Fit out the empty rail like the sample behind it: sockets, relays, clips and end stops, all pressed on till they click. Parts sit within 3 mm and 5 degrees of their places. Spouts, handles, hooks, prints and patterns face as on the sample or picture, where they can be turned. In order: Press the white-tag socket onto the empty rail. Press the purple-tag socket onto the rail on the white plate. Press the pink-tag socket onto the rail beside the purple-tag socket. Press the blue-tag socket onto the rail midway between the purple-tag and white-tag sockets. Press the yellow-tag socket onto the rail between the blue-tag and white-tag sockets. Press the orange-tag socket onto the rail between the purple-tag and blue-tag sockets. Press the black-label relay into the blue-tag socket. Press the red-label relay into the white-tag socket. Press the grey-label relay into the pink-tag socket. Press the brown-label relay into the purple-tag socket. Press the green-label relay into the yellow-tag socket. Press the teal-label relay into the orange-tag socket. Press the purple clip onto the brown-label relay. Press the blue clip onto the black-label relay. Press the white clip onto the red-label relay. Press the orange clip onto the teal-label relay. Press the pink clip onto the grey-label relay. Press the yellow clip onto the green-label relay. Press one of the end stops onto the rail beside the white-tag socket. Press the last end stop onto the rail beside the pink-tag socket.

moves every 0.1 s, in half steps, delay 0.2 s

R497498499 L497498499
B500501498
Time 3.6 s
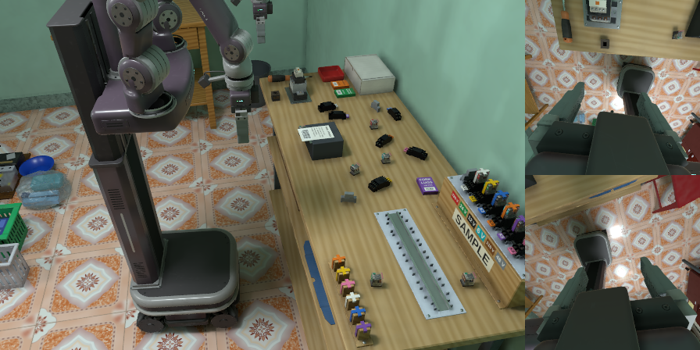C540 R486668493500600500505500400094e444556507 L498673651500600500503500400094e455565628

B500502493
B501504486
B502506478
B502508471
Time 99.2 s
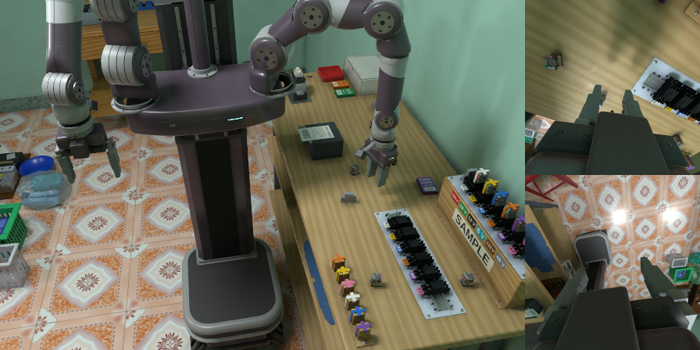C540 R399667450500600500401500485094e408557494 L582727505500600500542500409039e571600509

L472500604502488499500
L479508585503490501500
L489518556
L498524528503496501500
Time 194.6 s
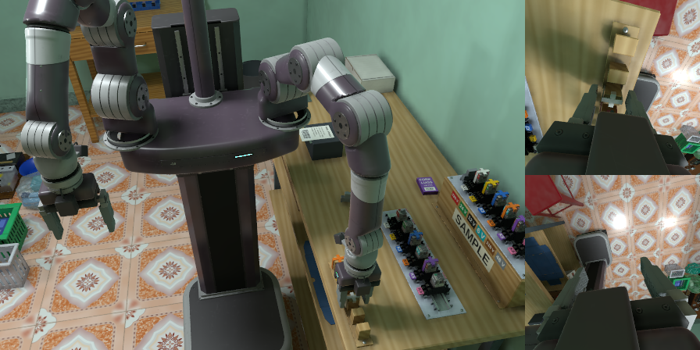C540 R406668407500600500401500484094e415558452 L550740408500600500401500485037e544613421

hold
hold
L498480501
L499460503
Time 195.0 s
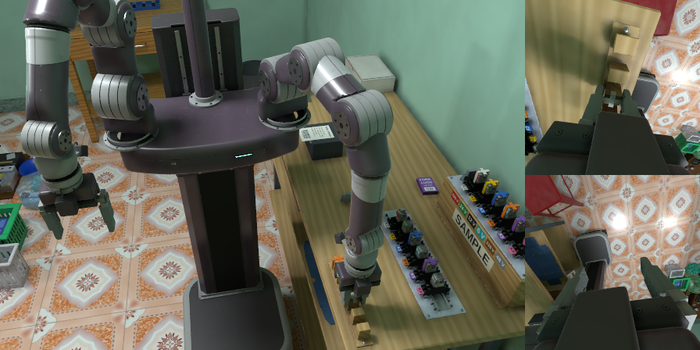C540 R406668407500600500401500484094e415558452 L550740408500600500401500485033e544613421

L499440503
L500426504
L503428512
L514444524
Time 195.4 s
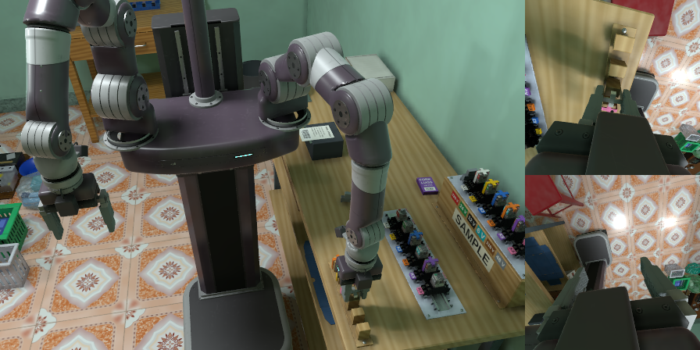C540 R406668407500600500401500484094e415558452 L550732408500600500401500485033e544606422

L536462552
L554476581
L565486600
L570492606
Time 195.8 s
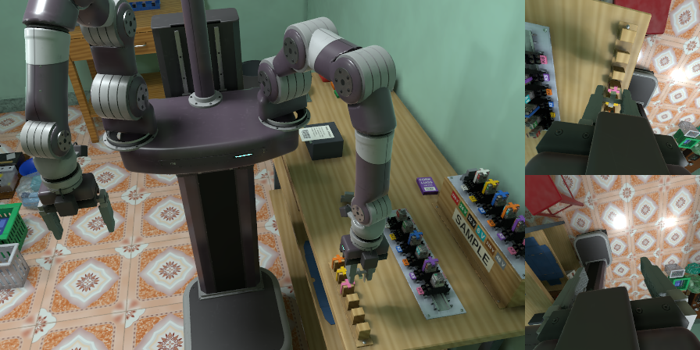C540 R406668407500600500401500484094e415558451 L554720414500600500401500485033e546594429

L571494608
L573494607e558496585
Re500498500 L573494607e551498593
L571494608
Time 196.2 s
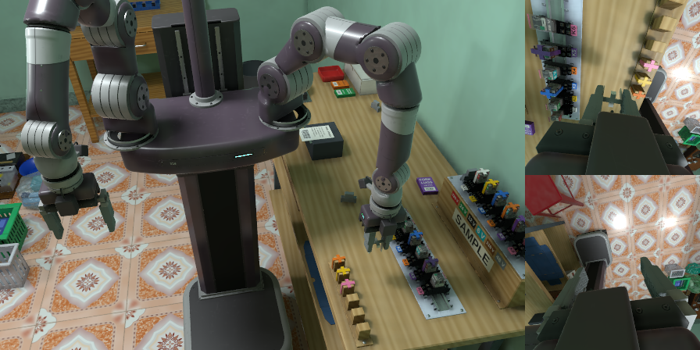C540 R406668407500600500401500484094e415558451 L568718435500600500401500485033e560591443

L571492608
L570496606
L563500596
L551506580
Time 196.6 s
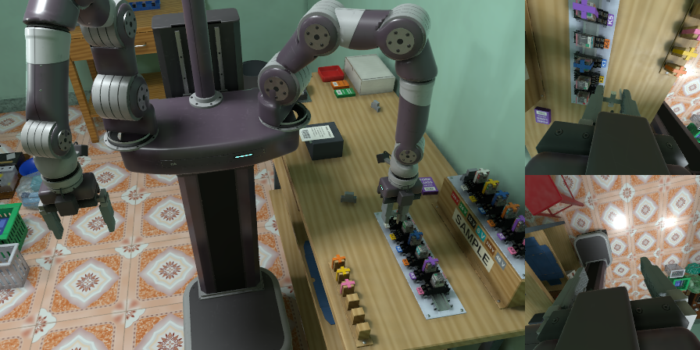C540 R406668407500600500401500484094e415558451 L584717457499600500401499485033e571590463

L533518551
L516524524
L504518509
hold
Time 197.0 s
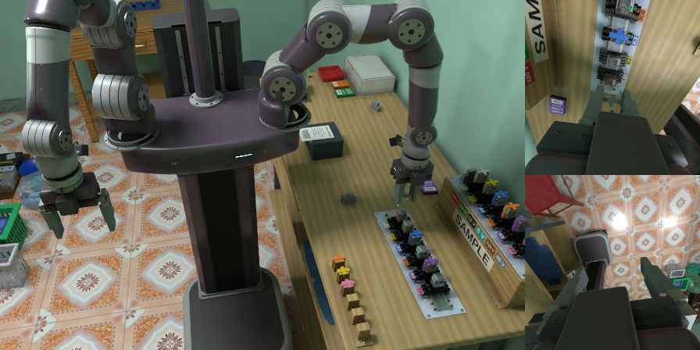C540 R406667407500600500401500484094e415558451 L595718473499600500401499485033e577593476

hold
hold
L500502500
L500506500
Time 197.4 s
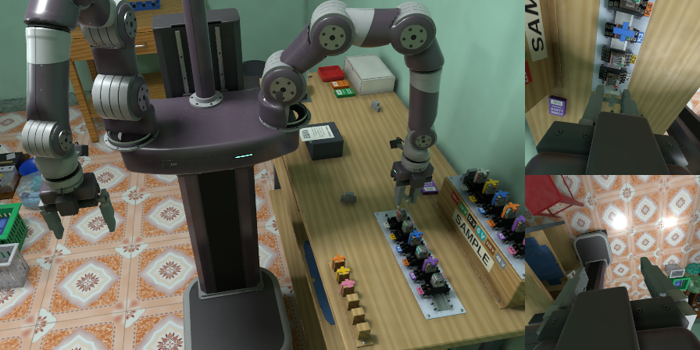C540 R406667407500600500401500484094e415558451 L595721474500600500401500485033e578595477

L499508498
L498510496
L497514499500502500500
L498518501
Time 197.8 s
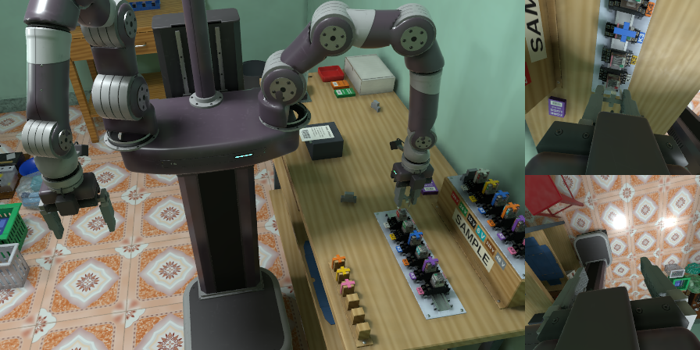C540 R406667407500600500401500484094e415558451 L596722474500600500401500485033e578597477

L500522500499500498500
L498526501
L498524501
L500522500
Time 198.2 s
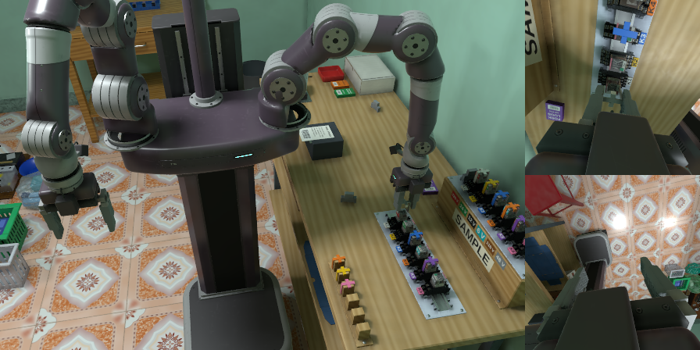C540 R406667407500600500401500484094e415558451 L596726474500600500401500486033e580600477

L499516498
L498510496
L499506498
L498506501
